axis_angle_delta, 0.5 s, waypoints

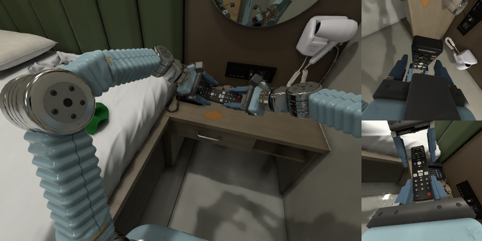R 580 7 237, 46 76 -46, 78 -11 61, 46. L 590 85 238, 38 -71 -60, 78 -11 61, 71. Camera 52 25 592, 70 22 -68, 31 -95 0

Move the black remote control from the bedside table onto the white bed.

right position: 0.0 0.0 0.0; rotation: 0.93 -0.36 -0.01 0.2; gripper: 3.8
left position: 0.0 0.0 0.0; rotation: 0.04 -0.71 0.70 0.1; gripper: 4.0
